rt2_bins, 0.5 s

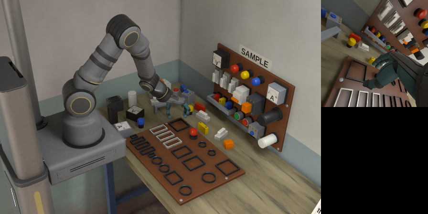R 474 19 83, 5 -1 -100, 92 -39 5, 50, tips 13 8 104, 18 70 105, 3 71 106. Base. Camera -361 -1138 1081, 45 70 -56, 84 -54 0

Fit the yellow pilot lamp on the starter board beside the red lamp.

0 200 170 121 128 135 128 97 128 128 128 128 128 128 128 128 128 128 128 128
